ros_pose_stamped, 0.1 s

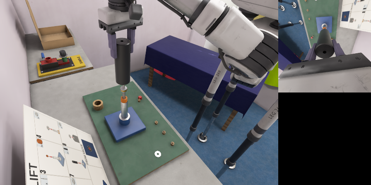R 723 -196 375, 0 -1 -100, 100 9 0, 49. Base. Camera 939 192 606, -44 -60 -67, -83 56 4
pose: {position: {x: 0.7229, y: -0.1963, z: 0.3748}, orientation: {x: 0.676, y: 0.737, z: -0.005, w: 0.005}}
gripper: {position: 0.0490}
base: {forward: 0.0000, left: 0.0000, turn_left: 0.000}

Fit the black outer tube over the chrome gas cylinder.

pose: {position: {x: 0.7225, y: -0.1942, z: 0.3668}, orientation: {x: 0.676, y: 0.737, z: -0.005, w: 0.003}}
gripper: {position: 0.0390}
base: {forward: 0.0001, left: 0.0000, turn_left: 0.000}
